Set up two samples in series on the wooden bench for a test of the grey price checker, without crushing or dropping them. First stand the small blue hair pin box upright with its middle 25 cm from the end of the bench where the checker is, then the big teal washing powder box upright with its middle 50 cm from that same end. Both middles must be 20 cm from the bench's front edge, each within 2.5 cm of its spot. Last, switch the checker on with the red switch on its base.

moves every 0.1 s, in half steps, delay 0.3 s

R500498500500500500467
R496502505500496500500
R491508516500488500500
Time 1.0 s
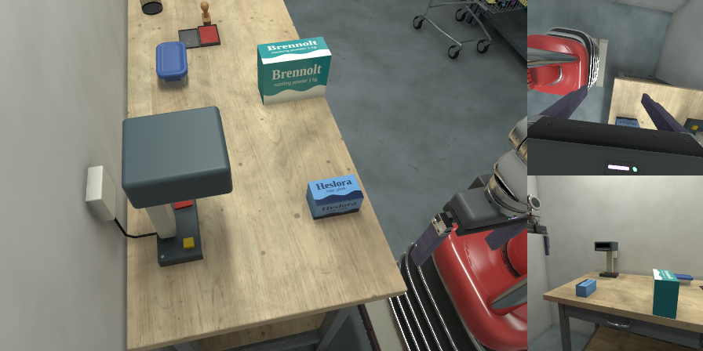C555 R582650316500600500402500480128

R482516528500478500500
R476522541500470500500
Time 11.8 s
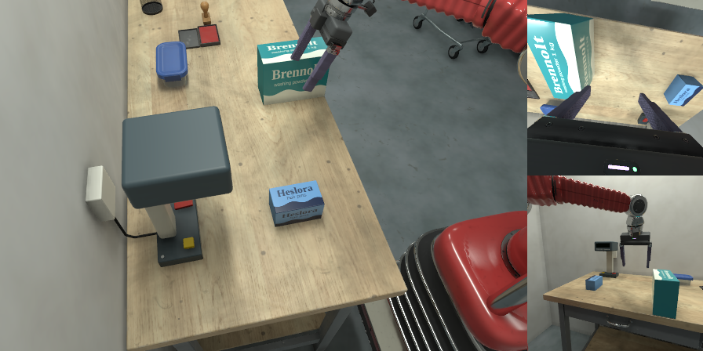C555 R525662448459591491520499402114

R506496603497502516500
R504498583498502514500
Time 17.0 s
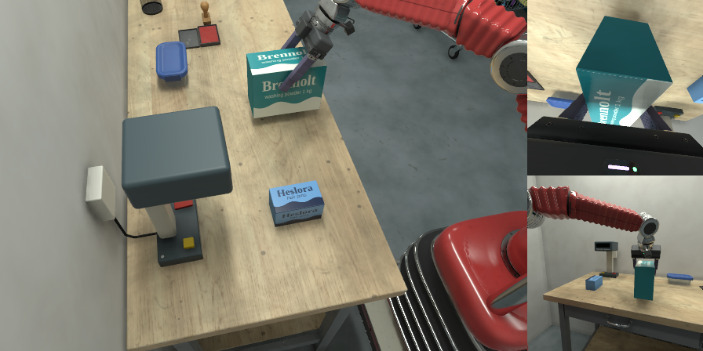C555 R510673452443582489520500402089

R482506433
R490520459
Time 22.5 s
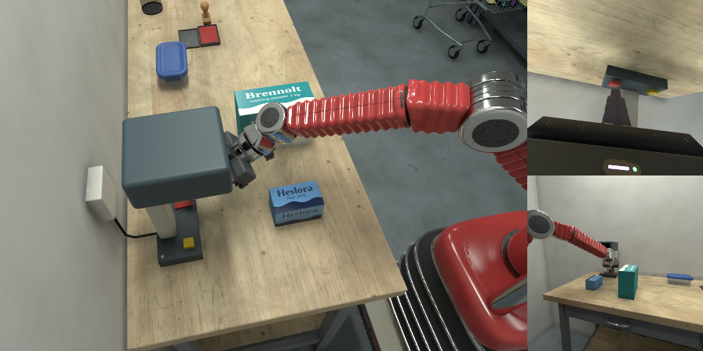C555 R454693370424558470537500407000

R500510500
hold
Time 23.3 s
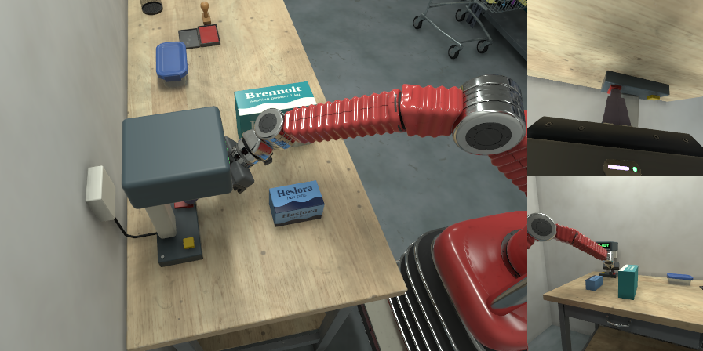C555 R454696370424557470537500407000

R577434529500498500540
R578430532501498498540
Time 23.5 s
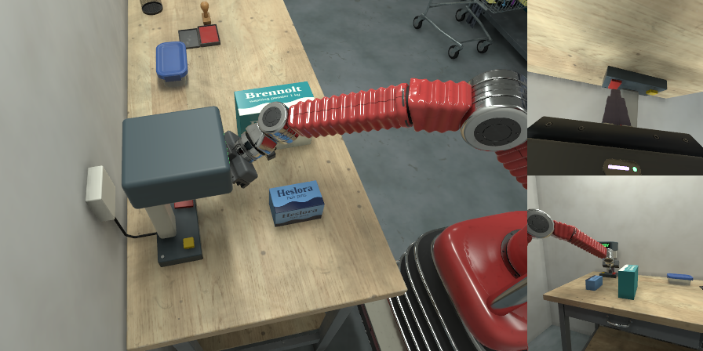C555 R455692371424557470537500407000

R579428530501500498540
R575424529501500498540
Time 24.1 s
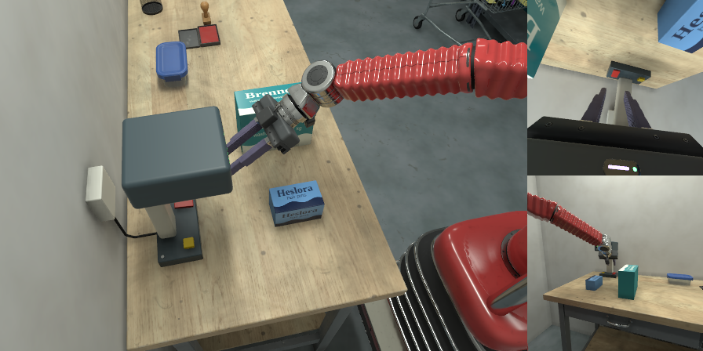C555 R480670380423557470536500407047

R565424526500500500540
R553440519499498497540
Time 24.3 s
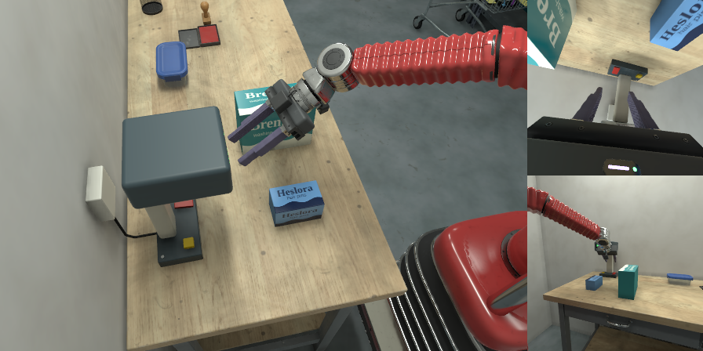C555 R487662383424557470537500407065

R537458514501498498536
R518478508
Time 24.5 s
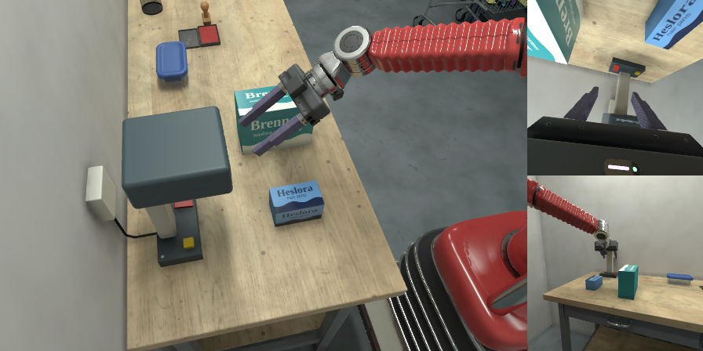C555 R494655386423557470536501407083

R506490502500500500500
hold
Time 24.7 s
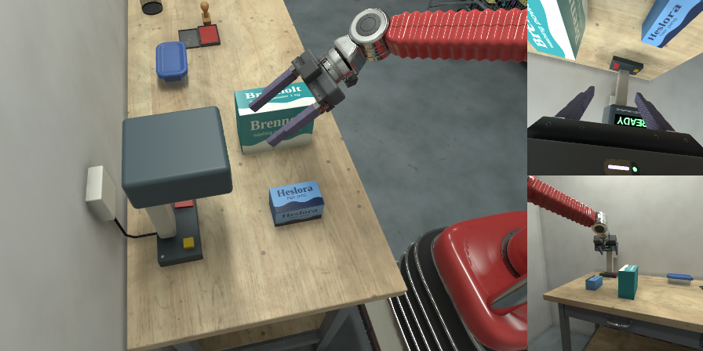C555 R500648388423557470537500407101

hold
R501496498
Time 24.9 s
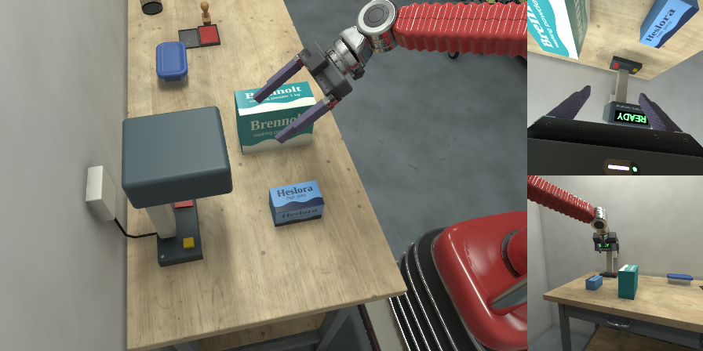C555 R502645389424557470537501407119

hold
hold
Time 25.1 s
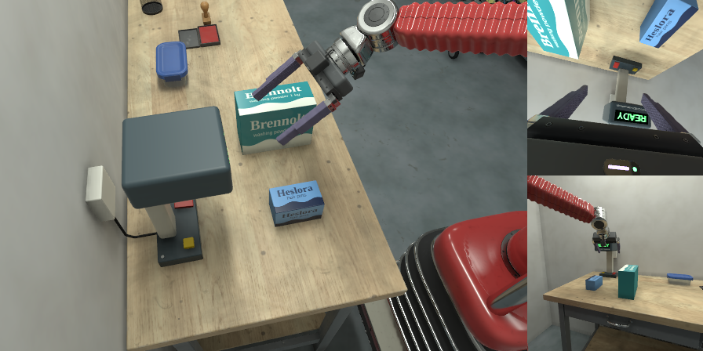C555 R502646389424557470537500407128

hold
hold
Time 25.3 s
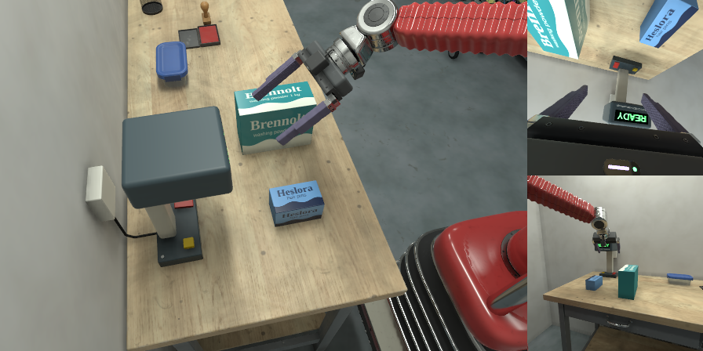C555 R502646389424557470537500407128

hold
hold
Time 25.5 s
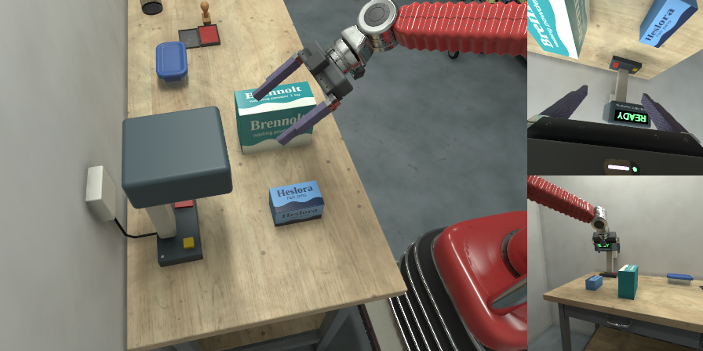C555 R502645389424557470537500407128

hold
hold
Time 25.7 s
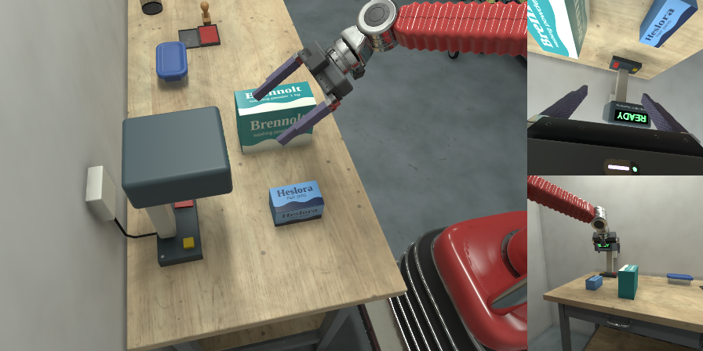C555 R502645389424557470537500407128

R500498500
hold
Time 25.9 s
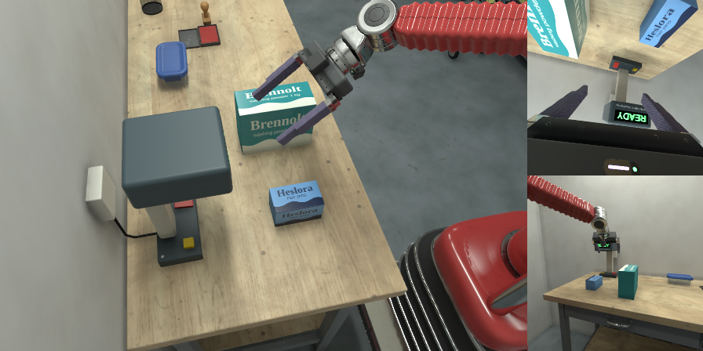C555 R502645389424557470537500407128

hold
hold
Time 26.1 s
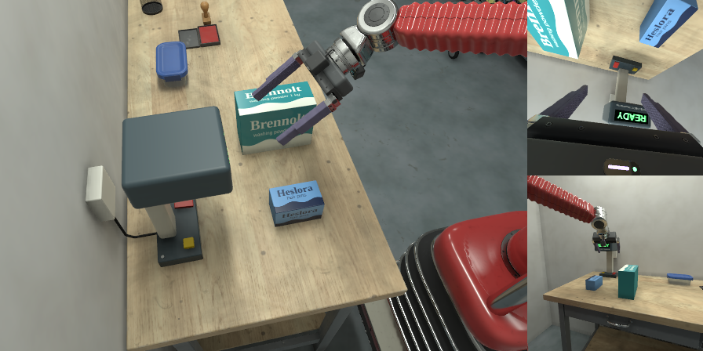C555 R502645389424557470537500407128

done
